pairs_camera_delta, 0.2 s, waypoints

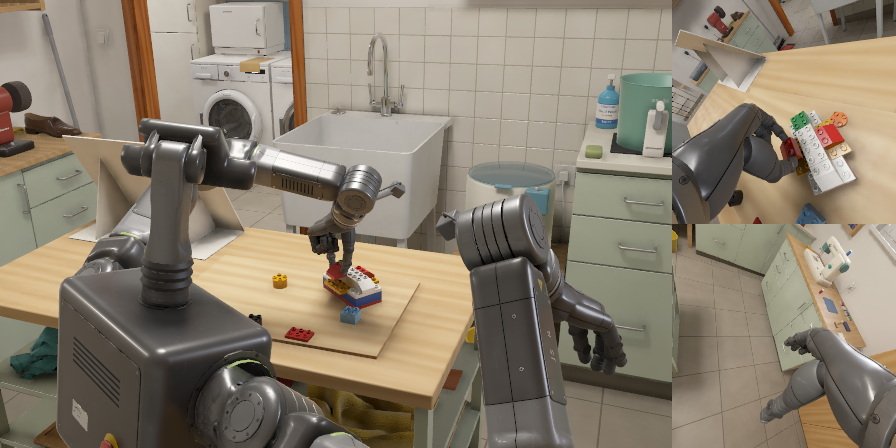R 247 167 803, 2 93 37, 87 -20 45, 96, tips 15 -12 123, 21 106 124, 4 106 125, -13 107 122, -28 104 102. L 4 83 1443, 3 93 38, 55 30 -78, 15, tips 16 -25 124, 16 -66 125, 7 -45 63, -10 -43 56, -22 -42 51. Base. Camera 687, -3 -93 -36

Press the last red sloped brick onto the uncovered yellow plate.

R: position x=+0 y=+0 z=+0 | L: position x=+2 y=+4 z=+1 rotation rx=-0.7 ry=+1.2 rz=+0.7 grip=-15 thumb thumb_x=+3 thumb_y=-21 thumb_z=-6 index index_x=+3 index_y=+20 index_z=-7 middle middle_x=+0 middle_y=+0 middle_z=+0 ring ring_x=+0 ring_y=+1 ring_z=+0 little little_x=+0 little_y=+0 little_z=+0 | base forward=+0 left=+0 turn_left=+0.0
